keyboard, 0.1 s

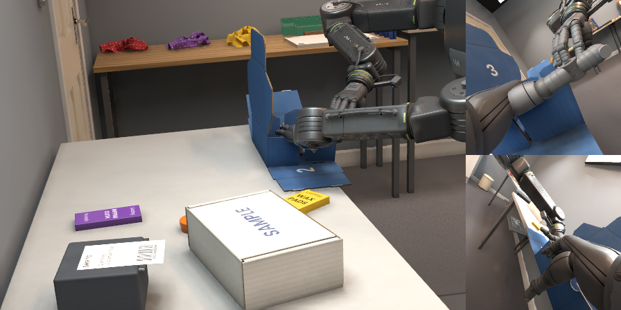R 243 420 1511, -19 94 -29, -49 -34 -80, 70, tips 13 -2 105, 17 80 107, 3 81 105, -10 82 102, -22 84 88. L 138 454 1464, 8 87 49, 28 45 -85, 39, tips 102 -1 26, 18 -52 106, 3 -52 105, -15 -122 82, -32 -104 71. Base. Camera 1270, -2 29 96, 100 7 0

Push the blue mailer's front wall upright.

L> a1 f1 j2 x1
